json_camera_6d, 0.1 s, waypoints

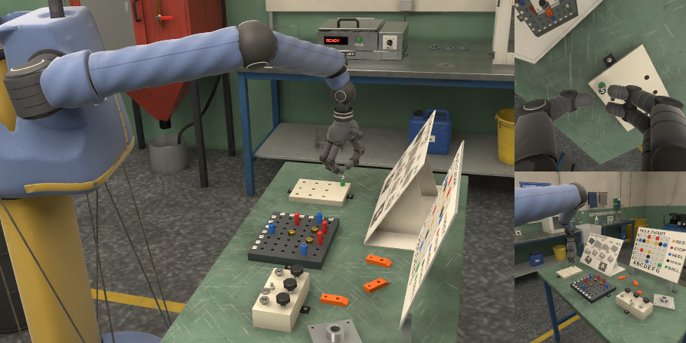R 284 -6 2062, 6 91 41, -85 26 -46, 19, tips 0 -21 159, 15 20 160, -15 20 160. Base. Camera 945, -6 -91 -42
{"arm": {"position": [0.284, -0.006, 2.062], "rotation": [0.523, 0.324, -0.789, -0.851, 0.261, -0.457], "gripper": 0.019, "thumb": [0.000, -0.021, 0.159], "index": [0.015, 0.020, 0.160], "middle": [-0.015, 0.020, 0.160]}, "base": [0.000, 0.000, 0.000]}

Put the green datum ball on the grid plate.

{"arm": {"position": [0.284, 0.007, 2.067], "rotation": [0.523, 0.324, -0.788, -0.851, 0.251, -0.461], "gripper": 0.019, "thumb": [0.000, -0.021, 0.159], "index": [0.015, 0.020, 0.160], "middle": [-0.015, 0.020, 0.159]}, "base": [0.000, 0.001, 0.000]}
